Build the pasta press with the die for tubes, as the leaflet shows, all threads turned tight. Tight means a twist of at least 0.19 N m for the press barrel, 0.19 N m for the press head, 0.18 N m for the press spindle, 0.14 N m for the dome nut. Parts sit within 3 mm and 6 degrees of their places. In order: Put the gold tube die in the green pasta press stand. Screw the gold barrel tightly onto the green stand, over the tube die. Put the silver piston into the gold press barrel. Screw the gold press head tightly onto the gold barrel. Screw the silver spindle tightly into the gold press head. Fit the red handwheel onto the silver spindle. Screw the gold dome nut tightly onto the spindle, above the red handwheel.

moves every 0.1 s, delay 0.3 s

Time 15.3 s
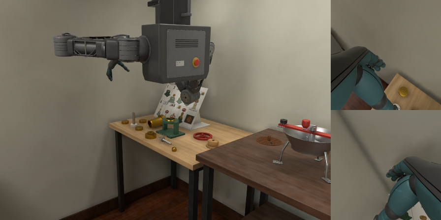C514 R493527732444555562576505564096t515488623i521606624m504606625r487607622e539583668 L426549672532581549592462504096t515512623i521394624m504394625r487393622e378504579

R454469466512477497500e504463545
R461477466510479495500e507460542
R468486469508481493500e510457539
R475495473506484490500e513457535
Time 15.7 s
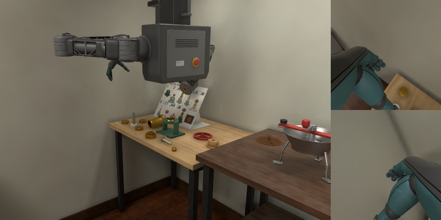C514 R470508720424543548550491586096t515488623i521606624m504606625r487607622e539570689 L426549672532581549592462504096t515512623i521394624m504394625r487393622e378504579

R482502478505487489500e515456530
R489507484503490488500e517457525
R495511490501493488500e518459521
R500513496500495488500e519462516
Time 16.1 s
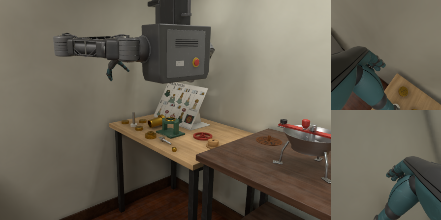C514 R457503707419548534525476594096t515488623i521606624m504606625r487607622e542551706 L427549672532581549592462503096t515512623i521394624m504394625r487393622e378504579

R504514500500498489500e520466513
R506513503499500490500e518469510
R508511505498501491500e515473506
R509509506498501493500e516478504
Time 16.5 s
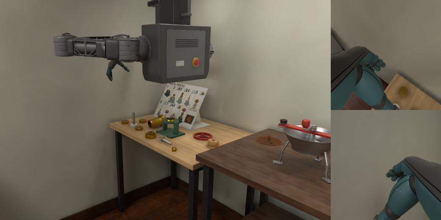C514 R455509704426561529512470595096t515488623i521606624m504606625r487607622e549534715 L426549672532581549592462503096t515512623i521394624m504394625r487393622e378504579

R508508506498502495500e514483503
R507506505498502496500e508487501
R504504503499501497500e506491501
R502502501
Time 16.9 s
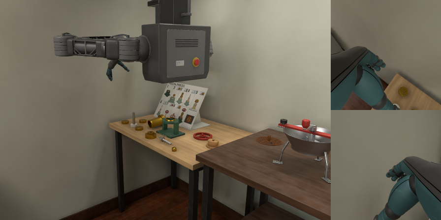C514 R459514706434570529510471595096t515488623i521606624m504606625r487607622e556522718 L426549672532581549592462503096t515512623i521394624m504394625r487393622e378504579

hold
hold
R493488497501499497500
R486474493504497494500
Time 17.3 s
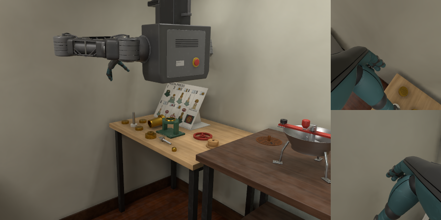C514 R461515707437572529511472595096t515488623i521606624m504606625r487607622e559518718 L427549672532581549592462503096t515512623i521394624m504394625r487393622e378504579

R479462489506494491500e467468502
R475457487507493490500e471448499
R474454487507493490500e476437494
R474453486507493489500e480435488
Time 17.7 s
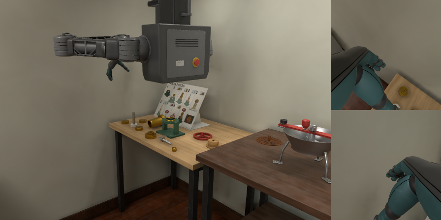C514 R457508705441575529506468594096t515488623i521606624m504606625r487607622e553515719 L426549672532581549592462504096t515512623i521394624m504394625r487393622e378504579

R474453486507493489500e484436482
R474453486508493490500e484444479
R474453487508493490500e480458479
R474453487507493490500e476468479
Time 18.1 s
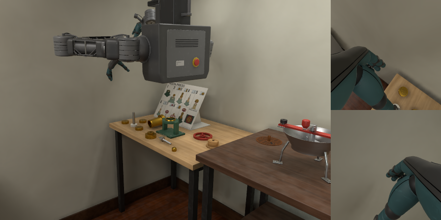C514 R446488699451581532490458590096t515488623i521606624m504606625r487607622e542490716 L426549672532581549592462504096t515512623i521394624m504394625r487393622e378504579

R474454486507493490500e476472477
R476457487507493491500e477474476
R480464489506494492500e482480479
R485473492505496494500e486485483
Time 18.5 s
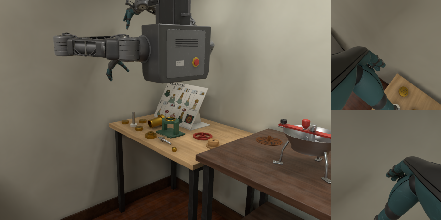C514 R435468694461584537475452584096t515488623i521606624m504606625r487607622e533470707 L426549672532581549592462504096t515512623i521394624m504394625r487393622e378504579

R491485496e493492491
R497495499501499500500
hold
hold
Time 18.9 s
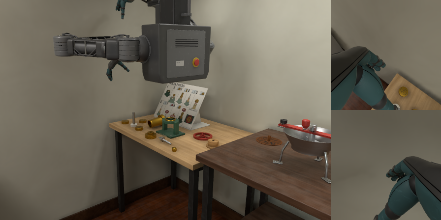C514 R428454689468585541463449577096t515488623i521606624m504606625r487607622e525461698 L426549672532581549592462504096t515512623i521394624m504394625r487393622e378504579

B498500497
B492500489
B483500477
B473500464
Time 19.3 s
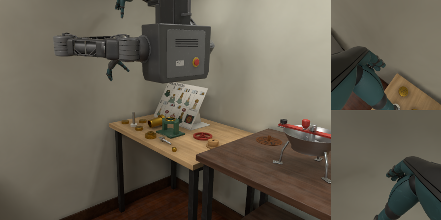C514 R428453689467585541463448577096t515488623i521606624m504606625r487607622e524460697 L427549672532581549592462503096t515512623i521394624m504394625r487393622e378504579

B464499452
B456497443
B450495435
B446492429
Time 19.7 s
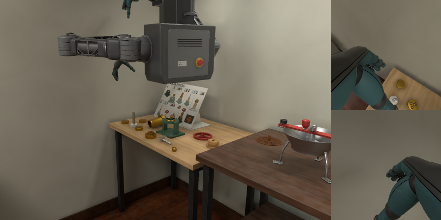C514 R441453689471585544469448580096t515488623i521606624m504606625r487607622e535460691 L439549672536581546592462496096t515512623i521394624m504394625r487393622e381504583

B444488425
B443485423
B444482424
B447479426
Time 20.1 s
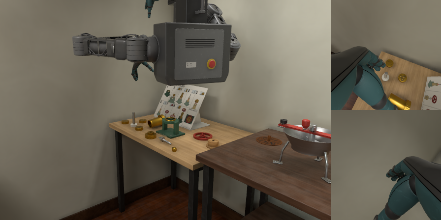C514 R478454685480585549486448584096t515488623i521606624m504606625r487607622e568460669 L472549668544581538590462477096t515512623i521394624m504394625r487393622e396504592

B452478431
B458478438
B465479446
B473482456
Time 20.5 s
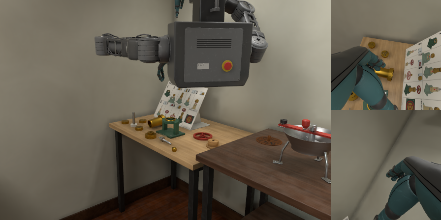C514 R522454674492585552505448585096t515488623i521606624m504606625r487607622e606460637 L513549659552581527582462458096t515512623i521394624m504394625r487393622e421504602

B481486467
B489491479
R499500501
hold
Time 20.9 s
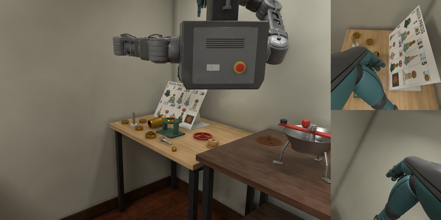C514 R552454663500585553518448584096t515488623i521606624m504606625r487607622e631460612 L541549650555581519575462446096t515512623i521394624m504394625r487393622e443504607

hold
hold
hold
hold
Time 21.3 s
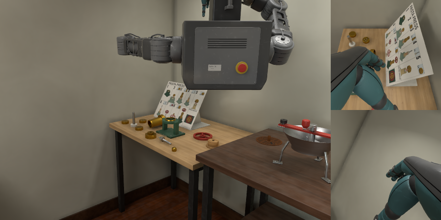C514 R557454662501585553520448583096t515488623i521606624m504606625r487607622e636460606 L544549649555581517574462444096t515512623i521394624m504394625r487393622e448504609

hold
R500502500 L500502500
R500509500e500509500 L500509500e500509500
R500518500e500518500 L500517500e500518500
R500523500e500523500 L500523499e500522500
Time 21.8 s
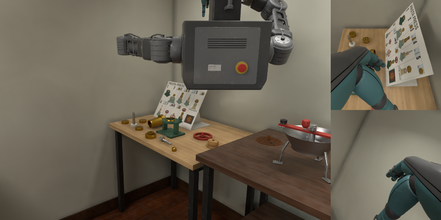C514 R557454662501585553520448583096t515488623i521606624m504606625r487607622e636460606 L544549649556581517573462444096t515512623i521394624m504394625r487393622e448504609

R500522500e500522500 L500523500e500522500
R500520500e500521500 L500520500e500521500
R500513500e499515499 L500512500e500515500
L500504500
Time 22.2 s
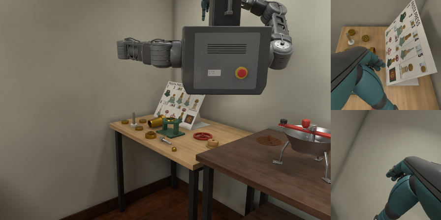C514 R557460662501585553520448583096t515488623i521606624m504606625r487607622e636467606 L545556649556581517573462444096t515512623i521394624m504394625r487393622e448510609

hold
hold
hold
hold
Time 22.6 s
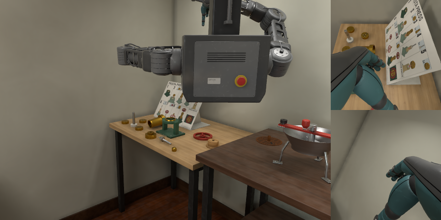C514 R557466662501585553520448583096t515488623i521606624m504606625r487607622e636473606 L545561649556581517573462444096t515512623i521394624m504394625r487393622e448517609

hold
Li499500500m500513500r500505501
Li496500500m500539491r500528499
Li495500500m501557468r501560478
Li495500500m502548453r502560452
Lm502524459r504536447
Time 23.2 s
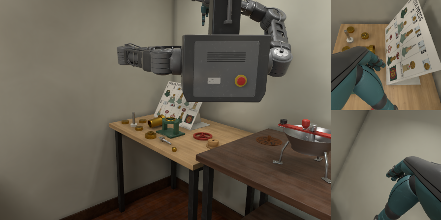C514 R557466662501585553520448583096t515488623i521606624m504606625r487607622e636473606 L545561649556581517573462444096t515512623i521394624m504396625r487394622e448517609

Lm501506478r502508469
Lr500501490
Lr500500496
Lm500500499
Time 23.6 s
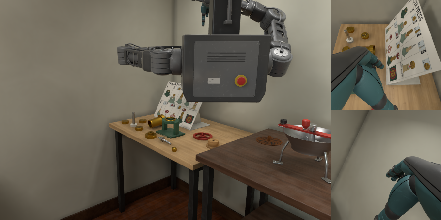C514 R557466662501585553520448583096t515488623i521606624m504606625r487607622e636473606 L545561649556581517573462444072t515512623i515395624m506456582r490460580e448517609

hold
hold
hold
hold
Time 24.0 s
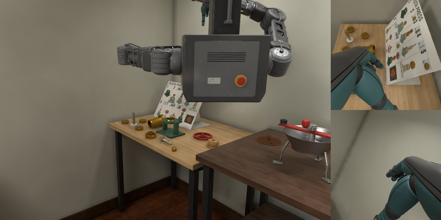C514 R557466662501585553520448583096t515488623i521606624m504606625r487607622e636473606 L545561649556581517573462444072t515512623i515395624m506456575r490460567e448517609

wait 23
L489507507500497502500t500494502i500510502
L478515514499494504500t500488502
L468521519499491505500t500489501i500509501
L463523521499489506500t500496500i500504500
L460525523499488506500t500498499i500502500
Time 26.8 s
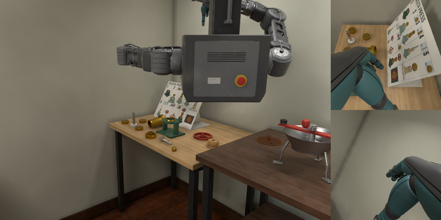C514 R557466662501585553520448583096t515488623i521606624m504606625r487607622e636473606 L541563651553582519576463446067t515510624i515400625m506456574r490460566e448517608

L461525524499488506500t500497500i500505500r500500499
L461526524499489507500t500487501i500514501m500500497r500500497
L461526524499489507500t500499500i500499500m500501500r500500499
L460526524500488506500m500500501r500500501
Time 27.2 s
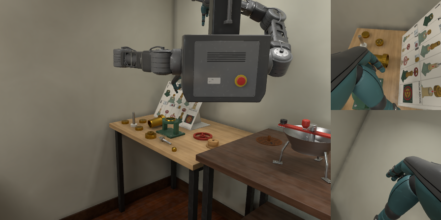C514 R557466662501585553520448583096t515488623i521606624m504606625r487607622e636473606 L525574661543587525586469460055t515501624i515406625m506456574r490460566e443520605

L460526524500488506500i500492499
L460526525501488506500r500500501e503505502
L461526525501488506500
L461526524501488506500
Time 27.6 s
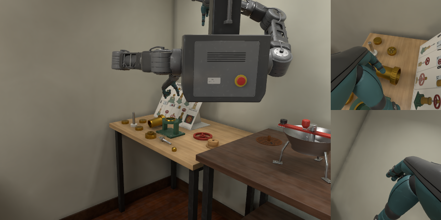C514 R557466662501585553520448583096t515488623i521606624m504606625r487607622e636473606 L507585671530591530594477476051t515498625i515408626m506457574r490460566e441524603

L460526524502488506500
L459526525502488506500
L460526525502488506500
L460526525502487506500
